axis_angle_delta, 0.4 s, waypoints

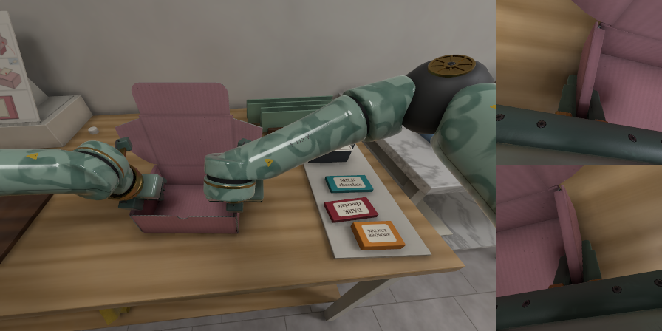R 527 -36 821, 46 -7 -88, -16 -99 0, 10. L 563 171 820, 45 -7 -89, -16 -99 0, 9. Base. Head -8 44. Camera 223 -20 1222, 71 -10 -69, -14 -99 -1

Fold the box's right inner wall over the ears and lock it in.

right position: 0.1 0.0 -1.7; rotation: -0.24 -0.68 0.70 0.7; gripper: 0.8
left position: 0.2 0.2 -0.5; rotation: -0.11 -0.99 0.05 1.5; gripper: 0.0
base: 0.0 0.0 0.0
